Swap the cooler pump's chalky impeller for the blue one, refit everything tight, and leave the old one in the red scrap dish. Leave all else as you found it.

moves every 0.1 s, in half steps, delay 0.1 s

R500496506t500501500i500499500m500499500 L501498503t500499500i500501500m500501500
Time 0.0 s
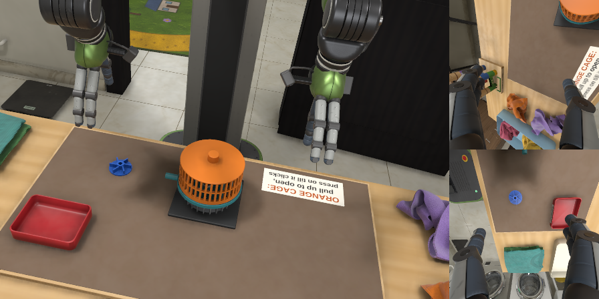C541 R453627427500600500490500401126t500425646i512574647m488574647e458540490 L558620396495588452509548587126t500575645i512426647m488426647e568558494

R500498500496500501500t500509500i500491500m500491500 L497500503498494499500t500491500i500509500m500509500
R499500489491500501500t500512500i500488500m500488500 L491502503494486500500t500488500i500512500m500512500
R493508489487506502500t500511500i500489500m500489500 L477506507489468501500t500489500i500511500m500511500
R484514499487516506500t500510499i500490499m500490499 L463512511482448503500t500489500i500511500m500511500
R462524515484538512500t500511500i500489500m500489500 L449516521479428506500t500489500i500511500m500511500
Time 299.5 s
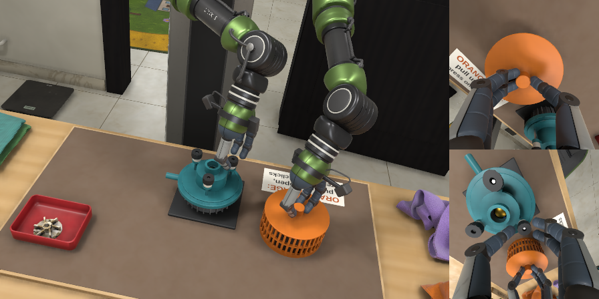C541 R525652419505599510547488588028t500477646i512522646m488522646e478577488 L560661395503600502424503435015t500517645i512485647m488485646e569571480

R500508494498456499500
hold
hold
R501506498
hold
L500508494
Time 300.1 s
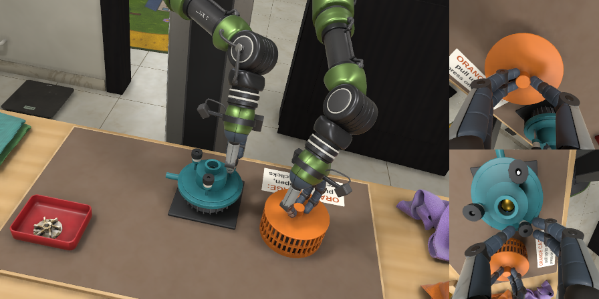C541 R524653418502599510520490598028t500477646i512522646m488522646e475578491 L560661395503600502424503435015t500517645i512485647m488485646e569571480

R501506498
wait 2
Rt500509500i500492500m500492500
Rt500502499i500499500m500499500
R501504496500502500500t500507498i500495499m500495499
Rt500505500i500495500m500495500
R501504496500502500500t500504500i500496500m500496500
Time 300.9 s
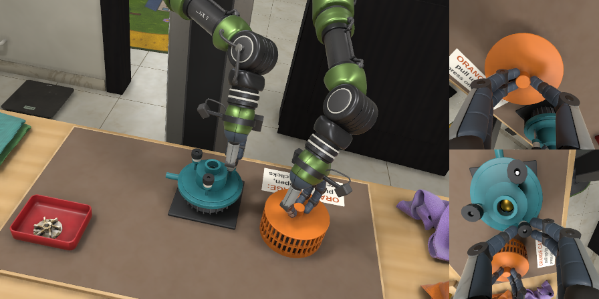C541 R524653419502599510520490597020t500481645i512518646m488518646e475578491 L560661395503600502424503435015t500517645i512485647m488485646e569571480

R501506496500504500500t500497501i500496501m500496501
R501506498500516500500t500502500i500499500m500499500
R501506498500532500500t500509497i500495498m500495498
R501506496502558501500t500515494i500491496m500490496
R501506498502584501500t500517492i500489495m500488495
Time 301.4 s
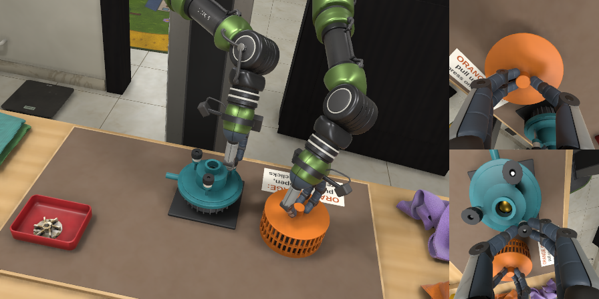C541 R524653419503599510529490595015t500483646i512514646m488515647e475578491 L560661395503600502424503435015t500517645i512485647m488485646e569571480

R501506498502610501500t500516493i500490496
R500506500500628500500i500490496m500488495
R500504500500638500500
R500504500500640500500
R503506499502640501500
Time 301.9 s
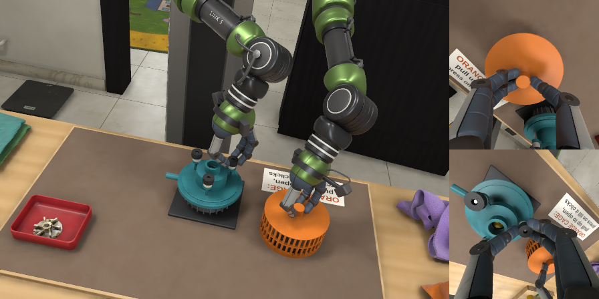C541 R524653419511599504590489542012t500485645i512513646m488514646e481575484 L560661395503600502424503435015t500517645i512485647m488485646e569571480

R503506497504640501500
R503506497504640501500
R503506497502640501500
R503506497502640501500
R504506495503640499500
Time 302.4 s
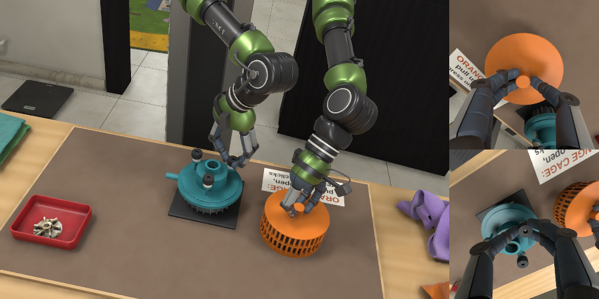C541 R524653419509599493579489440012t500485645i512513646m488514646e486570474 L560661395503600502424503435015t500517645i512485647m488485646e569571480

R504506495503640499500
R504506495501640498500
R504506495501642498500
R504506495501642496500
R502504494501642496500
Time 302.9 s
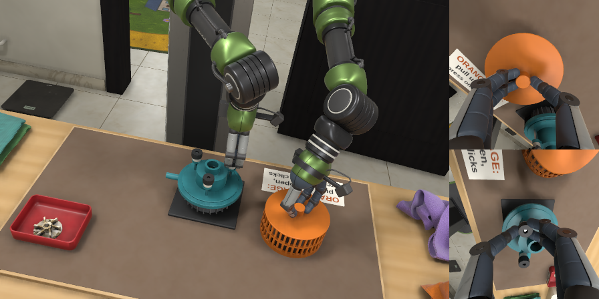C541 R525653420497599488484488402012t500485645i512513646m488514646e481571474 L560661395503600502424503435015t500517645i512485647m488485646e569571480

R502504494501642498500
R500504494501642498500
R500504494499642497500
R500504494499642497500
R499504496499640497500
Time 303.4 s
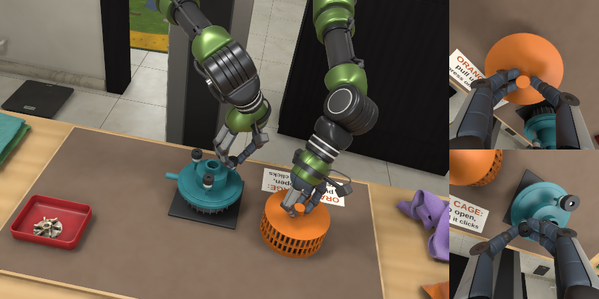C541 R525653419488599497405488470012t500485645i512513646m488514646e474576484 L560661395503600502424503435015t500517645i512485647m488485646e569572480

R497504495499634497500
R497506495496628499500
R499504496496594499500
R503502499496552499500i500493497m500487495
R504500501
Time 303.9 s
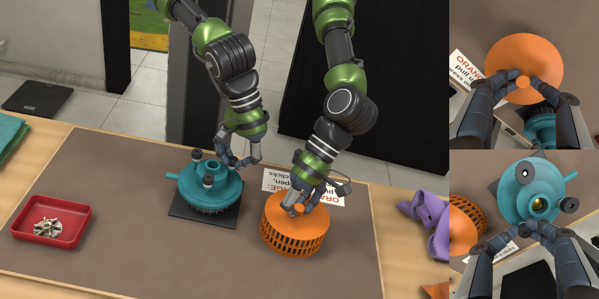C541 R525653418491599507422489562011t500484645i512510645m488516646e471579492 L560661395503600502424503435015t500517645i512485647m488485646e569572480

R504500501500506500500i500495498m500485494
hold
hold
Rt500514494i500495498m500487495
Rt500506498i500498499m500494498 L501506496t500484494i500514494m500513495
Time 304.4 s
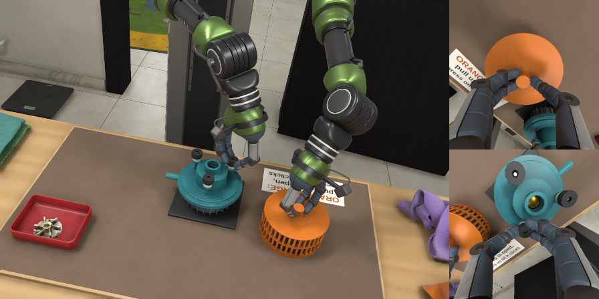C541 R525653418492599508428489568011t500484645i512511645m488515646e470579493 L559661395503600502424503435015t500517645i512485647m488485646e569572480

Rt500499500i500501500m500501500 L501496496t500475488i500521490m500520491
Rt500498500i500502500m500502500 L501482496500498500500t500472485i500524488m500523489
R503490499t500498500i500502500m500504500 L499456496t500472485m500523489
R496478499t500497500i500503500m500505500 L495432496
R468470502t500491500i500512500m500509500 L478410503
